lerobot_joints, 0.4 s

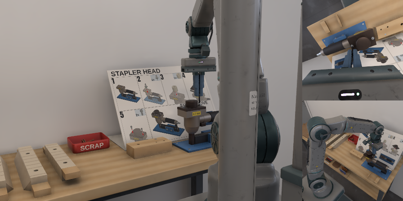R joints 25 14 0 101 0 65 -9, 476 -202 186, -1 0 -100, 29 96 0, 3. Torso joints 416. Camera -392 457 355, 87 -47 -18, -48 -88 -3
{"j1.pos": 25.3, "j2.pos": 14.5, "j3.pos": -0.4, "j4.pos": 100.7, "j5.pos": -0.3, "j6.pos": 65.3, "j7.pos": -8.6, "grip.pos": 3, "t1.pos": 415.6}

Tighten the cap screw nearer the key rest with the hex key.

{"j1.pos": 30.8, "j2.pos": 13.9, "j3.pos": 6.8, "j4.pos": 101.7, "j5.pos": -2.0, "j6.pos": 64.9, "j7.pos": -60.6, "grip.pos": 0, "t1.pos": 415.6}
